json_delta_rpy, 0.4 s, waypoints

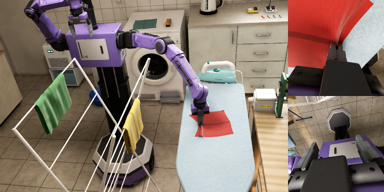R 283 29 1384, 0 0 -100, 0 -100 0, 94. L 439 682 893, 0 0 -100, 20 -98 0, 4. Camera 1803 747 2028, -80 -22 -56, -18 98 -12

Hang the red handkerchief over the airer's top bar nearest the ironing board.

{"right": {"position": {"x": 0.4, "y": 1.1, "z": -0.1}}, "left": {"position": {"x": -0.7, "y": 2.2, "z": 33.3}, "rotation": {"roll": -0.3, "pitch": 0.2, "yaw": 0.0}, "grip": 0.06}}
